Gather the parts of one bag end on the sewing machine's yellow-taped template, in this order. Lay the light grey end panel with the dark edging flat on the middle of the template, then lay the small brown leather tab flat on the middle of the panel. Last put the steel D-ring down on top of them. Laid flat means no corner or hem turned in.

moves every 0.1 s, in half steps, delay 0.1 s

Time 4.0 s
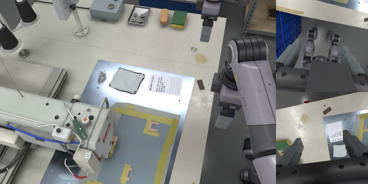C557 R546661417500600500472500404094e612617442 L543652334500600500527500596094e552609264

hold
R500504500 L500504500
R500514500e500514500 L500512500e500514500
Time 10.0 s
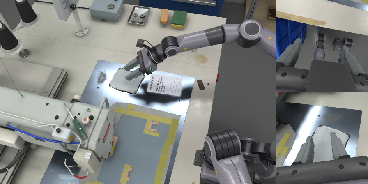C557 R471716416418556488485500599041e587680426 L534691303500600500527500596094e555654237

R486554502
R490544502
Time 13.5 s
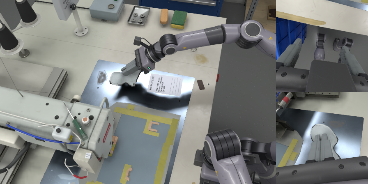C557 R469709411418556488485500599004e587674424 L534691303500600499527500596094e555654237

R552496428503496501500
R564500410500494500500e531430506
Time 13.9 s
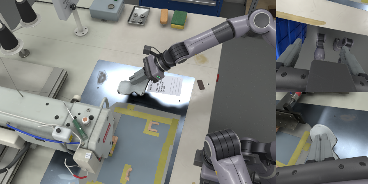C557 R481708395418556485482499598004e592661426 L534691303500600500527500596094e555654237

R563498388499490498500e507482497
R556498385499490498500e497482482
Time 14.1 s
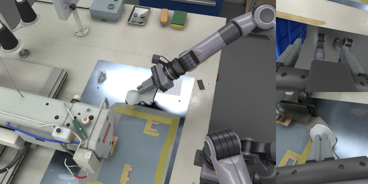C557 R488709383419556482478499598004e594659426 L534691303500600499527500596094e555654237

R544500379500490500500e485486465
R526500378498490501500e474492450
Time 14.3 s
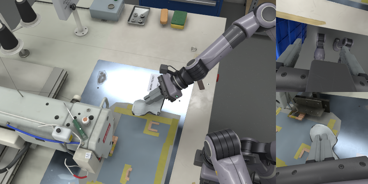C557 R494708370420556479474499597004e592657422 L534691303500600499527500596094e555654237

R493500381498490501500e461502429
R459502389500490500500
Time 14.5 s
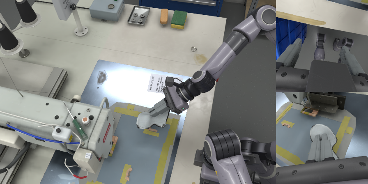C557 R496708357421556476471500596004e588657415 L534691303500600499527500596094e555654237

R437508397500492500500
R432510407500494500500
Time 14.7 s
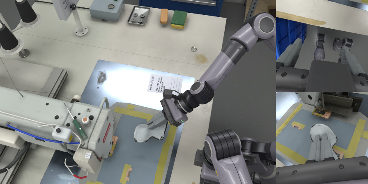C557 R490709345422556474468499595004e583661404 L534691303500600499527500596094e555654237

R449516426
R472518449498498501500
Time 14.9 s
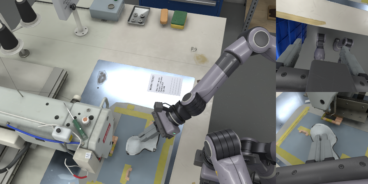C557 R483710336422556472466499594004e579666395 L534691303500600499527501596094e555654237

R489512474
hold
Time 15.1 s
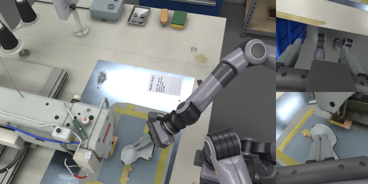C557 R481712331422556472465500594004e578668392 L534691303500600499527501596094e555654237

hold
hold
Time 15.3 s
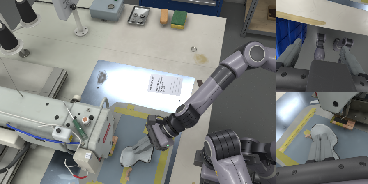C557 R481712331422556471465500594004e578668392 L534691303500600499527500596094e555654237

R498500501
R498504501
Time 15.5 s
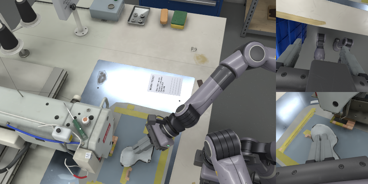C557 R481712331422556472466500594004e578668392 L534691303500600500527500596094e555654237

R494524501
R486546504
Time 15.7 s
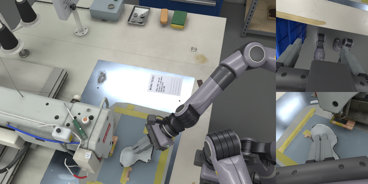C557 R480714331422556471466500594004e577670391 L534691303500600500527500596094e555654237

R475556508
R468552511
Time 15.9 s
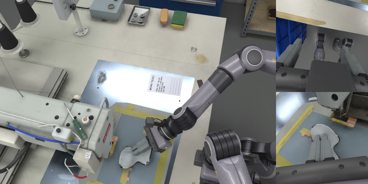C557 R478720332422556472466500594004e576674390 L534691303500600500527500596094e555654237

R467536510
R471518508500500500538
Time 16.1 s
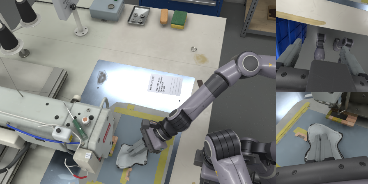C557 R474725333422556471465500594004e575679388 L534691303500600500527500596094e555654237

R483508505
hold
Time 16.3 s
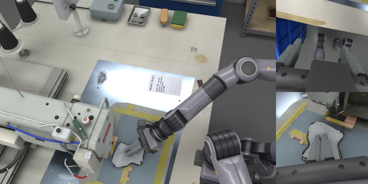C557 R472725334422556471465500594004e575682386 L534691303500600500527500596094e555654237

R500504500
hold
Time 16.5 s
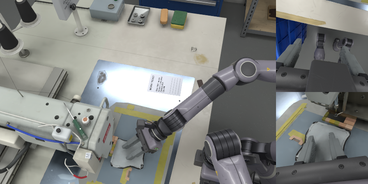C557 R472725334422556471465500594042e575682386 L534691303500600499527500596094e555654237

hold
hold
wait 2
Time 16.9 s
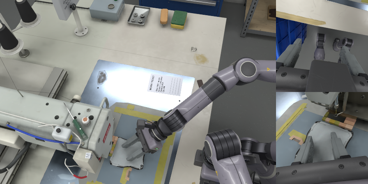C557 R472725334422556471465500594042e575682386 L534691303500600500527500596094e555654237

hold
R503484503
R511462511
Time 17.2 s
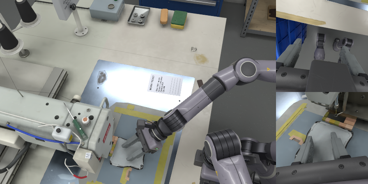C557 R472724334422556471465500594042e575681387 L534691303500600500527500596094e555654237

R532446534505492496500e512444558
R557448556509482490500e525438596
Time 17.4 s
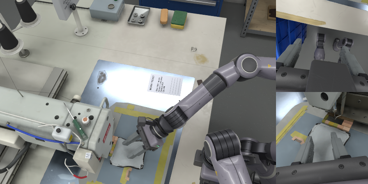C557 R475719337423557471463499593042e576676392 L534691303500600500527500596094e555654237

R573462575512468486500e531462619
R584478580513454484500
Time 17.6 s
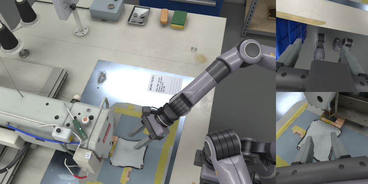C557 R483714344430562465454497589042e579671405 L534691303500600500527500596094e555654237

R587490582513448484500
R588496584509446485500
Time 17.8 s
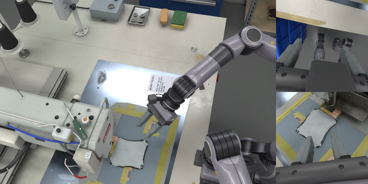C557 R492713353441568457438496579042e584672418 L534691303500600500527500596094e555654237

R588500584505444487500
R588500584501442491500
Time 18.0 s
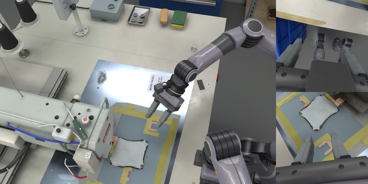C557 R501713362454571448424498565042e589676428 L534691303500600500527500596094e555654237

R588500584497442493500
R588500584493444494500
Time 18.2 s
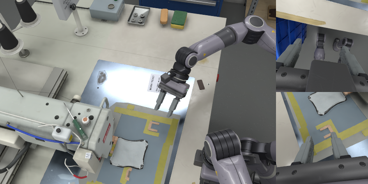C557 R511713371467572439412500547042e593681435 L534691303500600500527500596094e555654237

R588500584488444498500
R586502585485444500500
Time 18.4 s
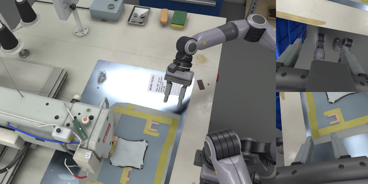C557 R520713380481570431404502529042e598685440 L534691303500600500527500596094e555654237

R586506585481446502500
R588508584479450502500
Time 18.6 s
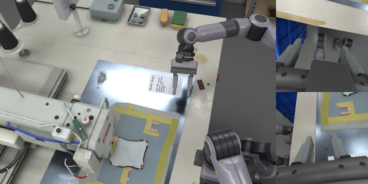C557 R529713389495565424400503509042e602688444 L534691303500600500527500596094e555654237

R585514583480460504500e544522531
R579522577484472503500
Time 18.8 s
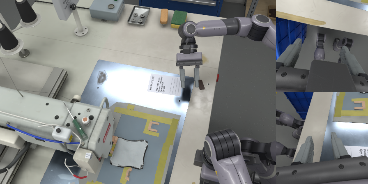C557 R538715398505559420400501494042e607691447 L534691303500600500527500596094e555654237

R559528557492486501500
R537530536
